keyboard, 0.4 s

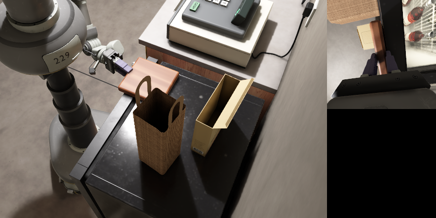R -133 1040 827, 77 0 -64, 0 100 0, 28. Camera 1934, 1 85 53, 100 -1 0

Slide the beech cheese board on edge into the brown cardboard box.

> d9 r26 s4 i3 j7 x27
